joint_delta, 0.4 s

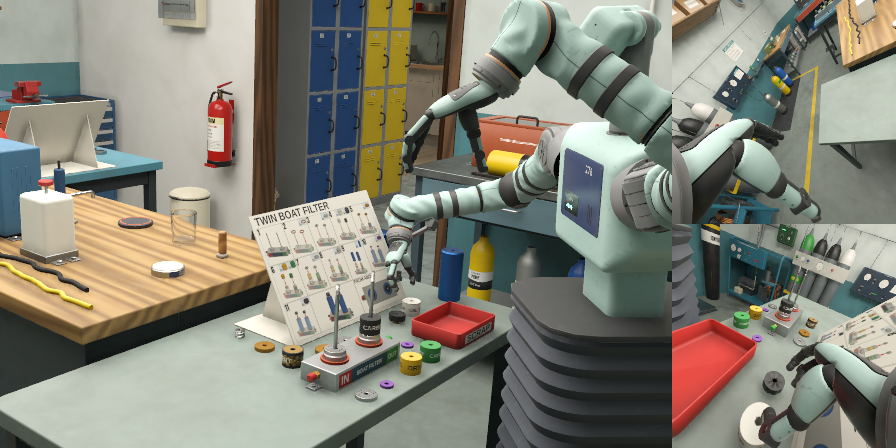R joints -2 62 -6 87 132 -86 -25, 321 -402 74, -30 30 -91, 69 72 1, 37, tips 13 5 95, 13 74 95, 5 37 62. L joints 73 97 -31 104 129 -108 65, 428 384 523, 0 0 -100, -100 0 0, 81, tips 13 10 103, 18 -89 104, 3 -90 105. Torso joints 325. Base. Camera 670 1437 722, -9 -96 -26, -100 8 4

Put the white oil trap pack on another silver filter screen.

R485489507449512479448501t500500500i500500499m500500499 L500499500500499500500500 B500500500
